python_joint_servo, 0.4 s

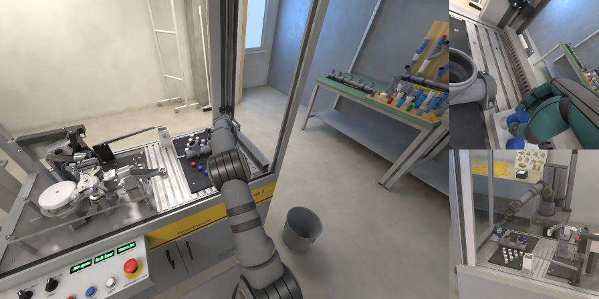R joints -1 48 -26 65 -7 43 46, 627 -203 55, -1 1 -100, 57 -82 -1, 15, tips 12 26 104, 18 53 105, 3 53 105. Torso joints 496. Base. Camera 17 122 619, 69 -33 -65, -43 -90 0
arm.servo_j([-0.018, 0.834, -0.461, 1.133, -0.114, 0.742, 0.810])
arm.gripper.move(0.015)
arm.move_thumb(0.012, 0.026, 0.104)
arm.move_index(0.018, 0.053, 0.105)
arm.move_middle(0.003, 0.053, 0.105)
torso.move(0.496)
base.move(0.000, 0.000, 0.000)

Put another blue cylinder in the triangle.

arm.servo_j([-0.200, 0.703, -0.471, 1.308, -0.137, 0.819, 0.924])
arm.gripper.move(0.000)
arm.move_thumb(0.013, 0.030, 0.103)
arm.move_index(0.018, 0.049, 0.104)
arm.move_middle(0.003, 0.052, 0.104)
